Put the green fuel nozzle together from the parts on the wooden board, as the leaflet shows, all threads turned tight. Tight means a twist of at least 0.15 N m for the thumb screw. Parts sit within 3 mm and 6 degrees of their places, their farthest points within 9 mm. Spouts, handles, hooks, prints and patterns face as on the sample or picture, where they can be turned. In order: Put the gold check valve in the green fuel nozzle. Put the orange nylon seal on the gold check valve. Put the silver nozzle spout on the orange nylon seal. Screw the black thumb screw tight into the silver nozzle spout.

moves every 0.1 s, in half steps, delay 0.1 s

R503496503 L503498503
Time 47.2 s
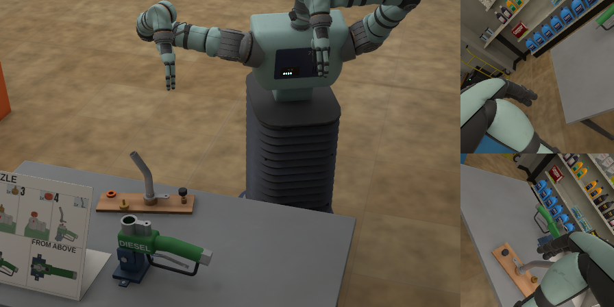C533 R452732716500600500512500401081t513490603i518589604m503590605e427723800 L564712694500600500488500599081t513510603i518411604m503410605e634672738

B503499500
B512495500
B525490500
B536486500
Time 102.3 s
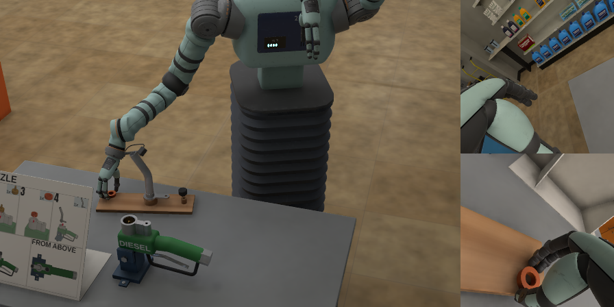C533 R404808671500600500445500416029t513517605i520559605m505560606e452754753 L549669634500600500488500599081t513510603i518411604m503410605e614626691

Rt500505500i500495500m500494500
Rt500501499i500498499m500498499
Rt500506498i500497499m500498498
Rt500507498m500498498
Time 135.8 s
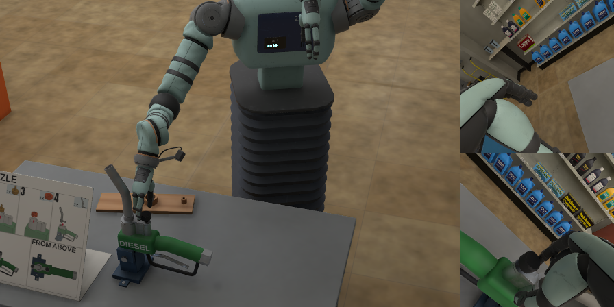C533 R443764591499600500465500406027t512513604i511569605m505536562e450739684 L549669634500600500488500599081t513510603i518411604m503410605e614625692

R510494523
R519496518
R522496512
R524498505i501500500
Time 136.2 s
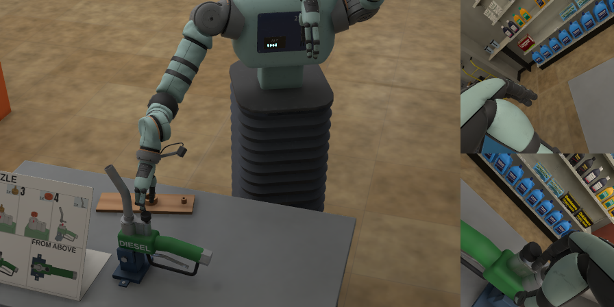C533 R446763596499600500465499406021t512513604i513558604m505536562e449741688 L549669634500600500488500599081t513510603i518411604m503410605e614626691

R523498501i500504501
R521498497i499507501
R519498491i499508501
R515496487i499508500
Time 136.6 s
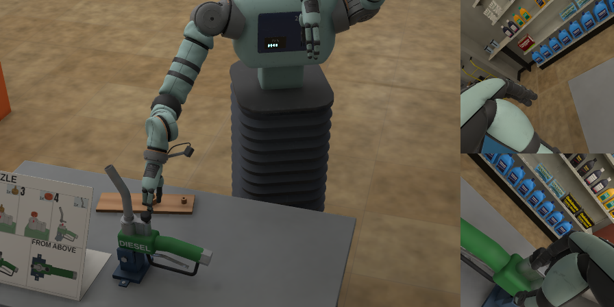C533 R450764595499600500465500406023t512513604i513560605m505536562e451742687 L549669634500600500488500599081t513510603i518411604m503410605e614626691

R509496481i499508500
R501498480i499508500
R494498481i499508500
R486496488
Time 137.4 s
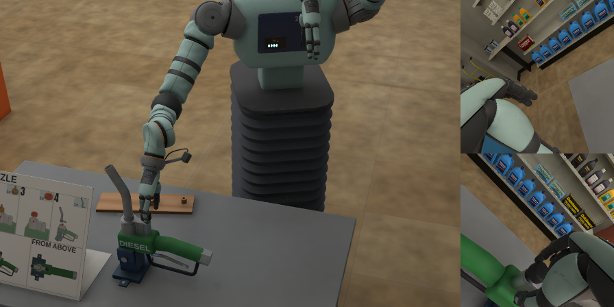C533 R447764589500600500466500406029t512513604i513572605m505536562e451738683 L549669634500600500488500599081t513510603i518411604m503410605e614626691

R482496516i499495500
R488494519i500493500
R493496522i500492501
R500496524i501491500
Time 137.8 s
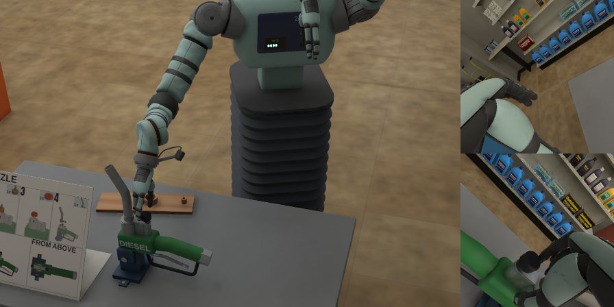C533 R443764592500600500466500406028t512513604i511571605m505536562e449739686 L549669634500600500488500599081t513510603i518411604m503410605e614626691

R510496523i501491500
R516496518
R519496512i501496500
R525496507i502497500
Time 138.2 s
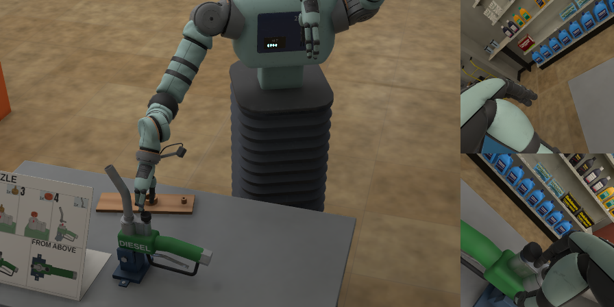C533 R445764595500600500465500406025t512513604i511564605m505536562e449741688 L549669634500600500488500599081t513510603i518411604m503410605e614626691

R525496501i502499500
R524496494i501501500
R520498490i501503500
R514498485i500504501
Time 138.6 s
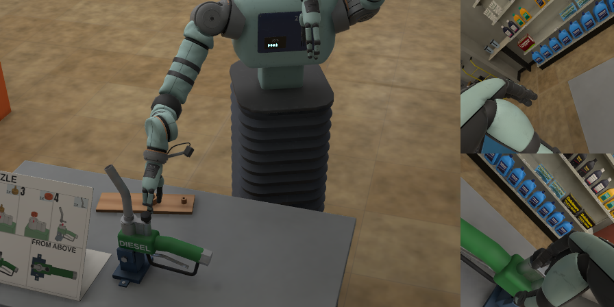C533 R450764595500600500466500406023t512513604i513560605m505536562e451742687 L549669634500600500488500599081t513510603i518411604m503410605e614626691

R508496482i500505501
R501496483i500505500
R495496486i499506500
R489496488
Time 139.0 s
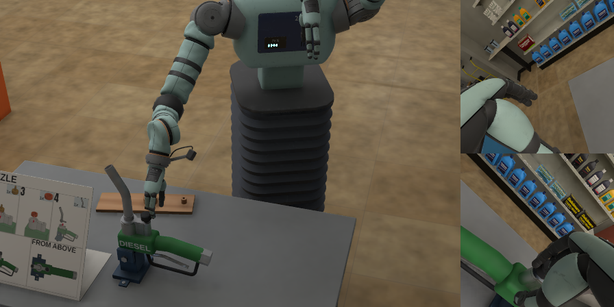C533 R451764591500600500466500406024t512513604i514563605m505536562e453740684 L549669634500600500488500599081t513510603i518411604m503410605e614626691

R483496491
R479496498
R476498506
R478498512i498499500
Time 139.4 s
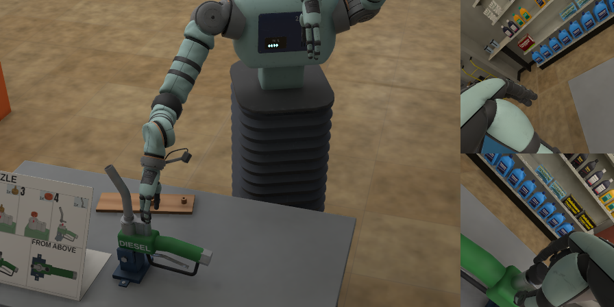C533 R448764589500600500466500406028t512513604i514570606m505536562e452738683 L549669634500600500488500599081t513510603i518411604m503410605e614626691

R481496517i498496500
R486496521i499494499
R496496522i500492499
R504496523i500492499
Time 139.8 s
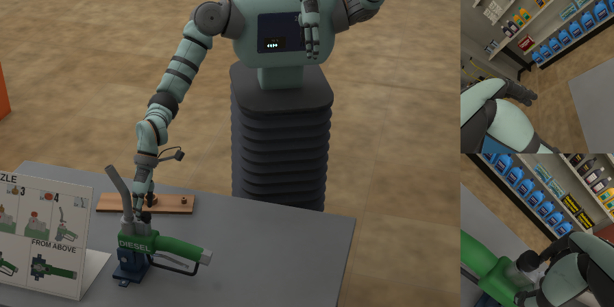C533 R443764592500600500466500406028t512513604i511570605m505536562e449739686 L548669634500600500488500599081t513510603i518411604m503410605e614626691

R509496522i501492500
R515496519
R519496512i501497500
R524496505
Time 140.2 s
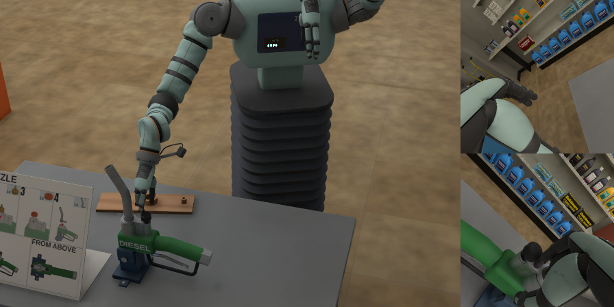C533 R445764596500600499465499406024t512513604i512563605m505536562e449741688 L549669634500600500488500599081t513510603i518411604m503410605e614626691

R525496501i502501500
R524496494
R520498490i501503501
R514498485i500504501
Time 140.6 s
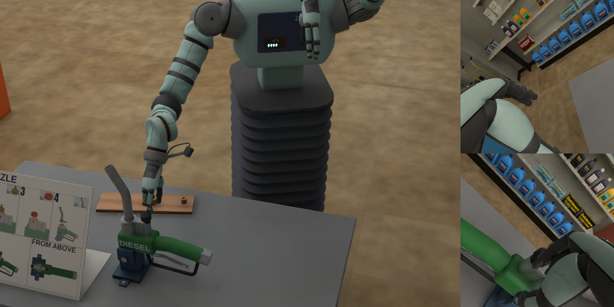C533 R450764595500600500466500406023t512513604i513561605m505536562e452742687 L549669634500600500488500599081t513510603i518411604m503410605e614626691

R508496482i500505501
R501498483i500506501
R495496483
R488496487
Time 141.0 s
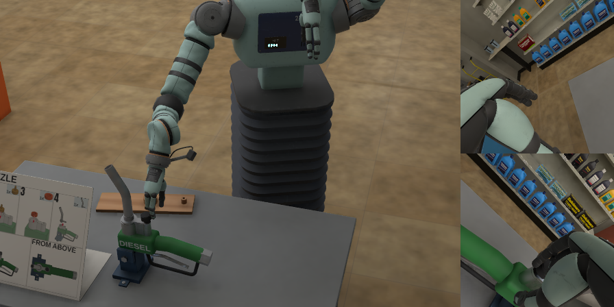C533 R451764590500600500466500406025t512513604i514565606m505536562e453740684 L549669634500600500488500599081t513510603i518411604m503410605e614626691

R485496492i499503500
R480496499
R479496503i498500499
R486496505
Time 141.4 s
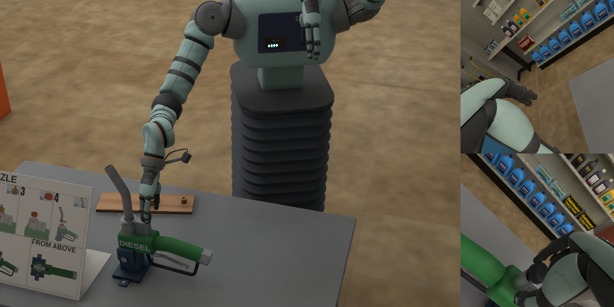C533 R447764589500600500466500406028t512513604i514571606m505536562e451738683 L549669634500600500488500599081t513510603i518411604m503410605e614626691

Ri498495499
Ri499494499
Ri499493499
Ri500492500
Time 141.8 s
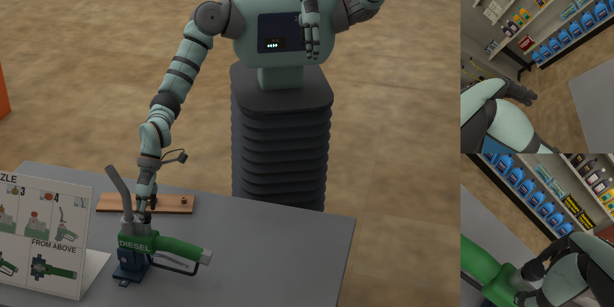C533 R446764589500600500466500406028t512513604i512570605m505536562e451738683 L549669634500600500488500599081t513510603i518411604m503410605e614626692

Ri500492500
R498494510i501491500
R491494514i501490500
R488496519i501489499
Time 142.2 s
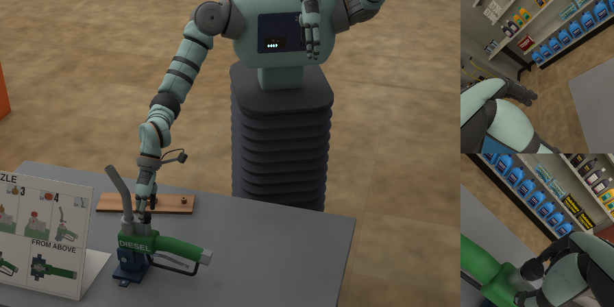C533 R445764589500600500466500406028t512513604i512570605m505536562e450738684 L549669634500600500488500599081t513510603i518411604m503410605e614625692

R493496525i501488499
R502496526i502488499
R509494525
R516496521
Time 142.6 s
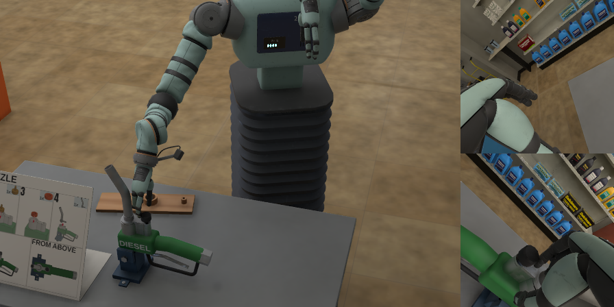C533 R443764594500600500465500406023t512513604i512561605m505536562e449740687 L548669634500600500488500599081t513510603i518411604m503410605e614626692

R521496514i501498500
R522498510i501502500
R522498504i500504501
R521498497i500505501
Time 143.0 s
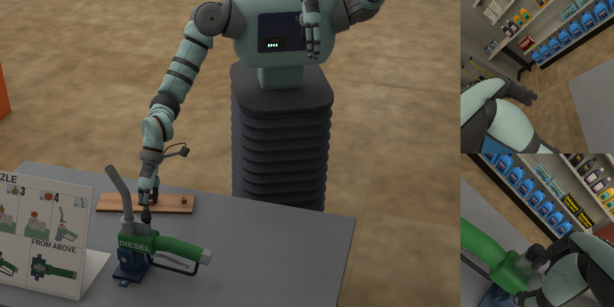C533 R448764596500600499466499406022t512513604i513559604m505536562e450742689 L549669634500600500488500599081t513510603i518411604m503410605e614626691

R520498493i500506501
R516498488i500507501
R512498484i500507500
R505498482i499507500
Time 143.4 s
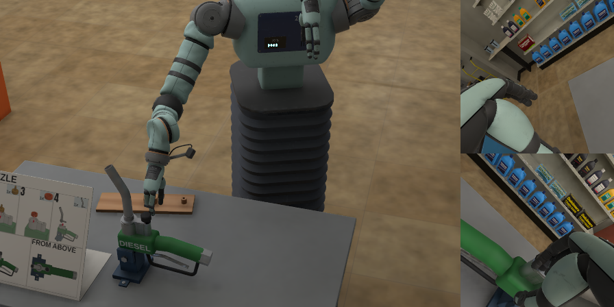C533 R451764594500600500466500406023t512513604i514562605m505536562e452742687 L549669634500600500488500599081t513510603i518411604m503410605e614626691

R497496481i499507500
R489496485
R485496489
R480496496
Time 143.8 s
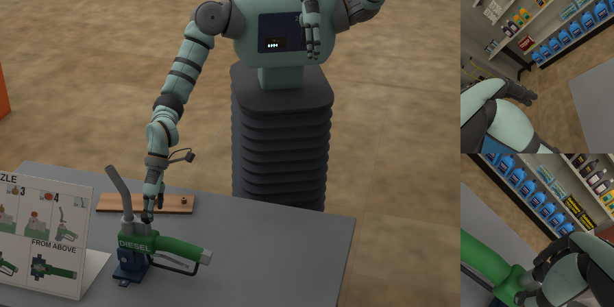C533 R450764589500600500466500406027t512513604i513568605m505536562e452739683 L549669634500600500488500599081t513510603i518411604m503410605e614626691

R477496502
R478496509i499498500
R481496515i499496500
R485496519i499494500
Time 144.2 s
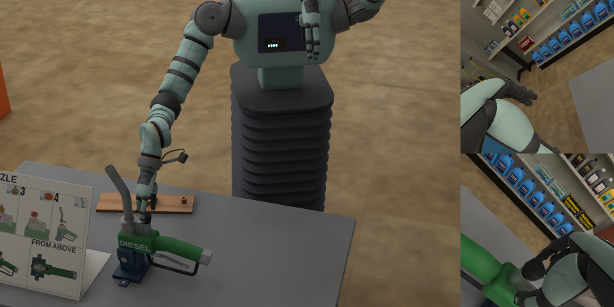C533 R445764590500600500466500406029t512513604i513572605m505536562e450738684 L549669634500600500488500599081t513510603i518411604m503410605e614626691

R492496524i499492500
R500496524i500491500
R507494523i501491500e492506512
R513496520i502491499
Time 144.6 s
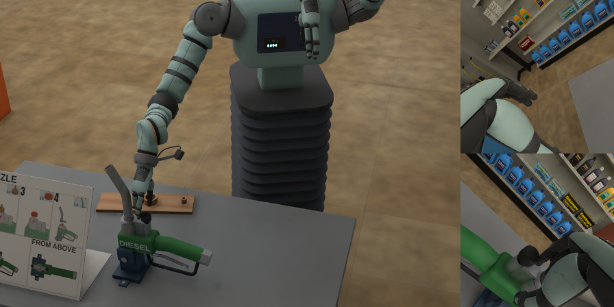C533 R443765593500600500465500406027t512513604i511569605m505536562e449740687 L548669634500600500488500599081t513510603i518411604m503410605e614626691

R521496514
R526496508
R528498504i502498500
R526498496
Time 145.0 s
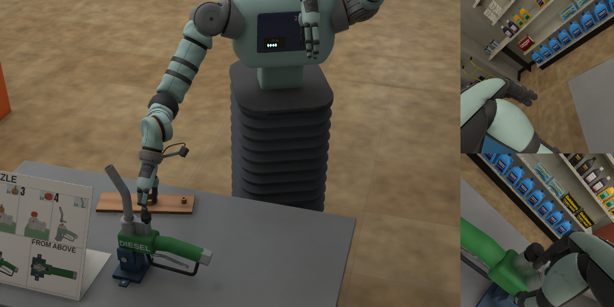C533 R447764596500600499465499406023t512513604i513560604m505536562e449742689 L549669634500600500488500599081t513510603i518411604m503410605e614626691

R523498490i501502501
R518498487i500504501
R509496483i500505501
R504496483i499505501
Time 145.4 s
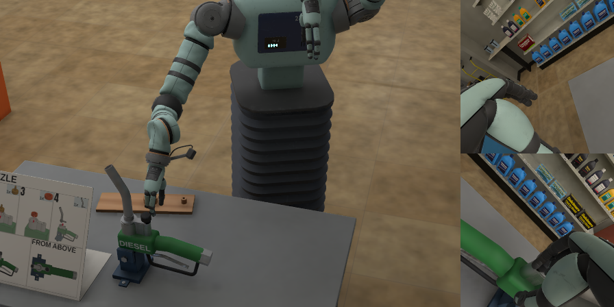C533 R451764593500600500466500406023t512513604i514561605m505536562e452741686 L549669634500600500488500599081t513510603i518411604m503410605e614626691

R497496484i499505500
R489496485i499506500
R485496489
R482496489i498507500
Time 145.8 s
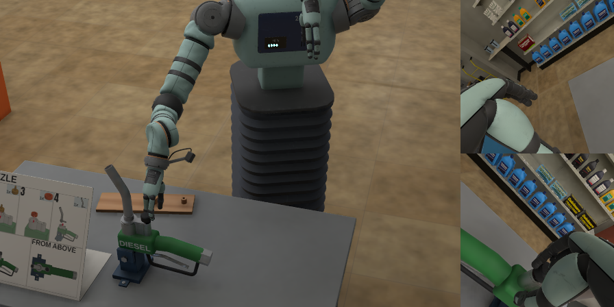C533 R450764589500600500466500406023t512513604i514561605m505536562e452739683 L549669634500600500488500599081t513510603i518411604m503410605e614626691

R482496484i497508500
R487494485500494500500i497506500
R495486494500478500500i499501500
R501480501499468501500i501498500
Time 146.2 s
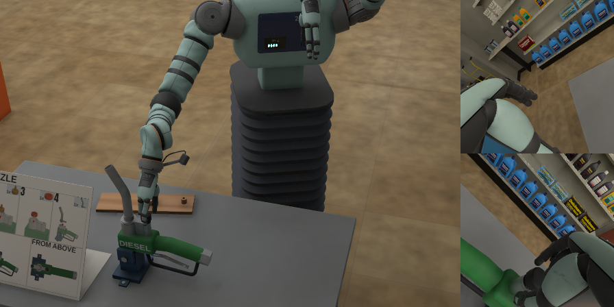C533 R447764586500600500473500404027t512513604i512569605m505536562e450736681 L548669634500600500488500599081t513510603i518411604m503410605e614626691

R503478503499466501500i501497500
R500478503500466500500i501497500
R496480501500466500500
R492484500500466500500
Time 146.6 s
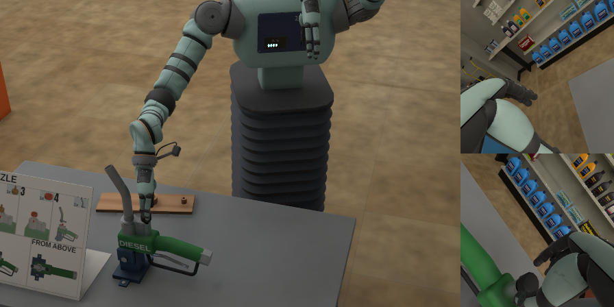C533 R447760586500600500499500400026t512513604i513566605m505536562e446733681 L549669634500600500488500599081t513510603i518411604m503410605e614626691

R492488500500466500500
R492490500500474500500
hold
hold
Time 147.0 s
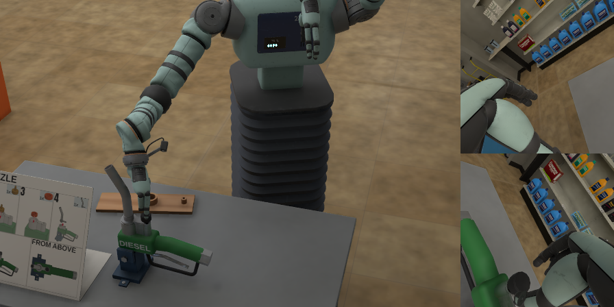C533 R445759585500600500517500401025t512513604i513566605m505536562e445730679 L549669634500600500488500599081t513510603i518411604m503410605e614626691

hold
Rt500499500i500501500m500500501
Rt500494501i501507501m499501510
Rt500486501i504515501m499510528
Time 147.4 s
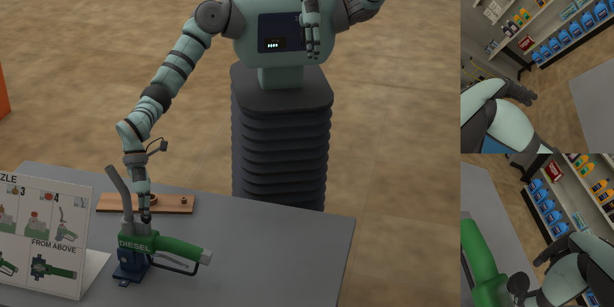C533 R445759585500600500517500401028t512512605i513568606m505536565e445730679 L549669634500600500488500599081t513510603i518411604m503410605e614626691

Rt500480499i505518500m499535539
Rt501482498i503514499m500546532
Ri504509498m501542515
Rm501525503
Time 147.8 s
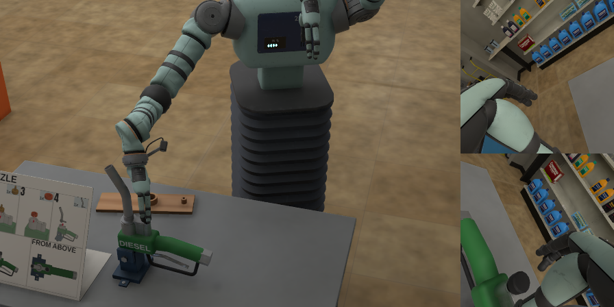C533 R445759585500600500517500401079t513491604i518586605m504578606e445730679 L549669634500600500488500599081t513510603i518411604m503410605e614626691

hold
hold
R501504504500496500500t500505501i500494500m500494499
R501512504500492500500t500511501i500488501m500489499
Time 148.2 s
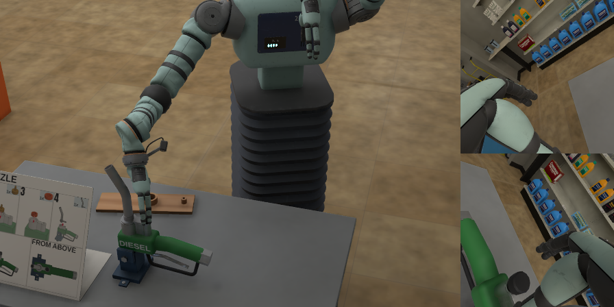C533 R445759585500600500518500402081t513490603i520587605m505587606e445730679 L549669634500600500488500599081t513510603i518411604m503410605e614626691

R501514501500490500500t500515501i500487500m500489500
R501514501500490500500t499513500i500488500m500488500
R503514503500490500500t499512500i500488500m500488500
R503514503500492500500t500512500i500488500m500488500
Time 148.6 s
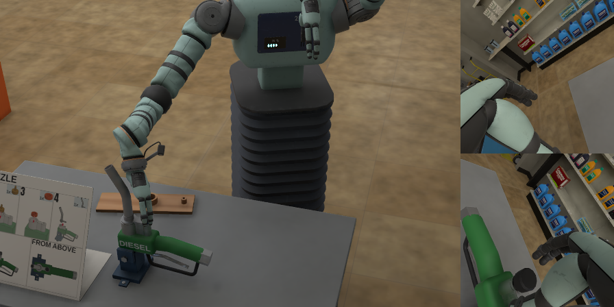C533 R445764585500600500525500403052t513506604i520570605m505572605e445730679 L549669634500600500488500599081t513510603i518411604m503410605e614626691

R503506503t500506500i500495500m500495500
R503500503499498501500t500504500i500496500m500495500
Rt500503500m500496500
Rt500501500m500499500
